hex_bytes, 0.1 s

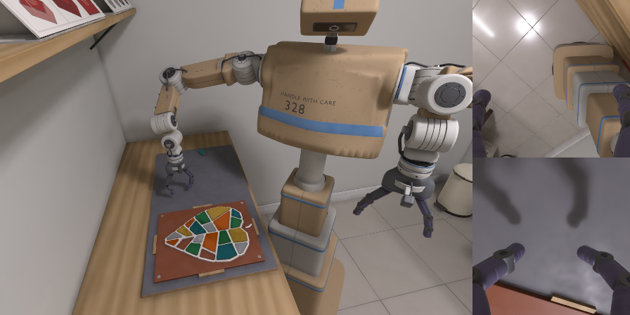R -255 696 837, 0 100 0, 85 0 53, 56, tips 0 -37 146, 0 36 147. L 356 468 425, 0 100 0, -87 0 49, 126, tips 0 75 146, 0 -74 147. Base. Camera 753, -2 55 84, 100 3 0

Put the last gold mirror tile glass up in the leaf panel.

95583E80B8037FB86C8F0800800800800800800800800800800800800000800800800800800800800800800
